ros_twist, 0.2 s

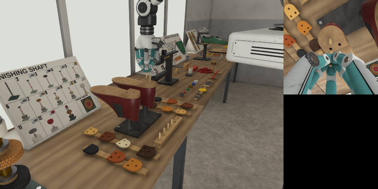R 542 173 236, 0 0 -100, 90 44 0, 3, tips 0 -9 147, 8 -3 147, 5 8 147, -5 8 148, -9 -2 148. Camera -109 771 464, 70 -61 -37, -66 -75 -1

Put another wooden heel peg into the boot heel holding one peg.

twist: {linear: {x: 0.001, y: 0.002, z: -0.045}, angular: {x: -0.09, y: 0.00, z: 0.00}}
gripper: {position: 0.000}
thumb: {thumb_x: 0.000, thumb_y: 0.000, thumb_z: 0.000}
index: {index_x: 0.000, index_y: 0.000, index_z: 0.000}
middle: {middle_x: 0.000, middle_y: 0.000, middle_z: 0.000}
ring: {ring_x: 0.000, ring_y: 0.000, ring_z: 0.000}
little: {little_x: 0.000, little_y: 0.000, little_z: 0.000}
